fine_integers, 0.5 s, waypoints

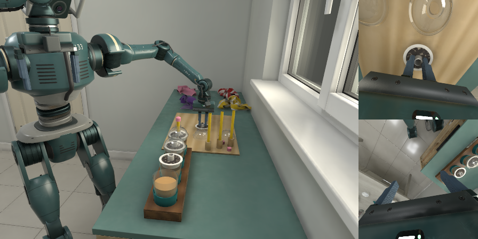R 350 -121 392, 0 0 -100, 0 100 0, 110. L 268 619 45, -1 0 -100, -80 -61 1, 20. Base. Camera 1018 -344 530, -65 67 -36, 72 70 1
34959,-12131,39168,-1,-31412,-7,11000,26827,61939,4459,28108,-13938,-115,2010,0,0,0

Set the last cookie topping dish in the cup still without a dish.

34960,-12126,39168,-1,-31412,-6,11000,27757,60306,9302,28121,-13930,-100,0,-13,21,-1
